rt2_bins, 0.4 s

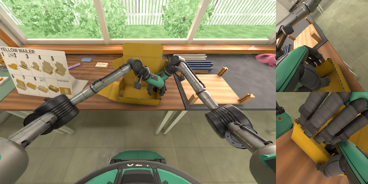R 532 -141 808, 1 -13 -99, -14 98 -13, 9, tips 16 35 124, 20 61 125, 4 57 125, -13 55 122, -28 56 110. L 448 -105 874, 1 -8 -100, 7 99 -8, 42, tips 15 -19 124, 22 -76 125, 4 -74 125, -13 -76 122, -28 -78 109. Base. Head 0 45. Camera 128 0 1301, 62 -1 -79, -1 -100 0

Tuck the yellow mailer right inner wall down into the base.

0 129 128 127 128 128 128 239 128 128 128 128 128 128 128 128 128 128 128 128 128 128 128 128 128 128 128 128 128 138 128 128 128 127 129 128 128 128 128 128 128 128 128 128 128 128 128 128 128 128
